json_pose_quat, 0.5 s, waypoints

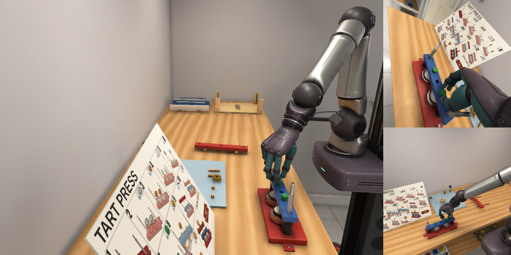R 362 319 102, 0 0 -100, 73 68 0, 20, tips 14 29 124, 24 64 125, 6 64 125, -10 42 57, -22 42 52. Base. Camera 540 1052 488, 8 -94 -32, -100 -9 0
{"arm": {"position": [0.362, 0.319, 0.102], "rotation": [0.001, 0.399, 0.917, -0.002], "gripper": 0.020, "thumb": [0.014, 0.029, 0.124], "index": [0.024, 0.064, 0.125], "middle": [0.006, 0.064, 0.125], "ring": [-0.010, 0.042, 0.057], "little": [-0.022, 0.042, 0.052]}, "base": [0.000, 0.000, 0.000]}

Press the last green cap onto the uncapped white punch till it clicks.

{"arm": {"position": [0.361, 0.320, 0.110], "rotation": [0.000, 0.399, 0.917, -0.002], "gripper": 0.021, "thumb": [0.014, 0.028, 0.124], "middle": [0.006, 0.065, 0.125], "ring": [-0.010, 0.040, 0.064], "little": [-0.021, 0.039, 0.059]}}
